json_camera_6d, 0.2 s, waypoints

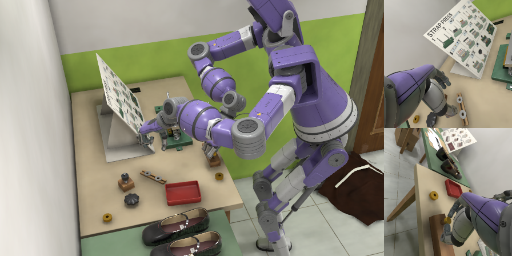R 77 102 1737, -20 71 68, -51 52 -69, 9, tips 18 29 106, 18 62 108, 7 44 74, -10 40 66. L -134 62 1629, 4 80 60, 93 19 -31, 53, tips 15 -13 124, 24 -80 125, 6 -81 125, -10 -41 66. Base. Camera 1155, -3 -80 -59
{"right": {"position": [0.077, 0.102, 1.737], "rotation": [0.836, 0.482, -0.261, -0.512, 0.518, -0.686], "gripper": 0.009, "thumb": [0.018, 0.029, 0.106], "index": [0.018, 0.062, 0.108], "middle": [0.007, 0.044, 0.074], "ring": [-0.010, 0.040, 0.066]}, "left": {"position": [-0.134, 0.062, 1.629], "rotation": [0.366, -0.566, 0.739, 0.930, 0.190, -0.314], "gripper": 0.053, "thumb": [0.015, -0.013, 0.124], "index": [0.024, -0.080, 0.125], "middle": [0.006, -0.081, 0.125], "ring": [-0.010, -0.041, 0.066]}, "base": [0.000, 0.000, 0.000]}

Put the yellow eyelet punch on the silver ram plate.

{"right": {"position": [0.077, 0.102, 1.736], "rotation": [0.833, 0.485, -0.265, -0.518, 0.519, -0.679], "gripper": 0.004, "thumb": [0.018, 0.032, 0.106], "index": [0.018, 0.057, 0.108], "middle": [0.007, 0.044, 0.074], "ring": [-0.010, 0.040, 0.065]}, "left": {"position": [-0.134, 0.063, 1.630], "rotation": [0.366, -0.566, 0.739, 0.930, 0.190, -0.314], "gripper": 0.053, "thumb": [0.015, -0.013, 0.124], "index": [0.024, -0.081, 0.125], "middle": [0.006, -0.081, 0.125], "ring": [-0.010, -0.041, 0.065]}, "base": [0.000, 0.000, 0.000]}
